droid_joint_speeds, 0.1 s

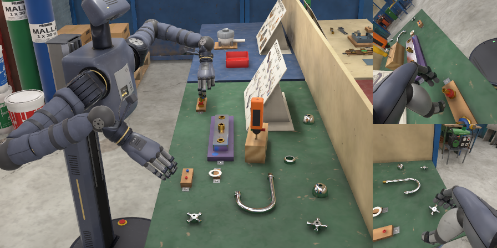R joints 128 113 -109 125 85 -65 48, 410 -425 173, 20 46 -86, 92 -40 0, 70, tips 15 4 125, 21 89 125, 4 89 125, -13 89 121, -27 90 109. L joints 69 100 -76 121 124 -65 -68, 333 353 80, 0 0 -100, -19 98 0, 40, tips 15 -19 124, 24 -74 125, 6 -75 125, -10 -41 66, -21 -39 60. Torso joints 657. Base. Camera 824 -1475 838, -27 86 -43, 96 28 -6

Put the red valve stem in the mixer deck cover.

[0.00, 0.00, 0.00, 0.00, 0.00, 0.00, 0.00, 0.27, 0.000, 0.000, 0.000, 0.000, 0.000, 0.000, 0.000, 0.000, 0.000, 0.000, 0.000, 0.000, 0.000, 0.000, 0.000, -0.15, 0.06, -0.19, 0.08, -0.07, 0.27, -0.16, 0.58, 0.000, 0.000, 0.000, 0.000, 0.000, 0.000, 0.000, 0.000, 0.000, 0.000, 0.000, 0.000, 0.000, 0.000, 0.000, 0.000, 0.000, 0.000, 0.00]
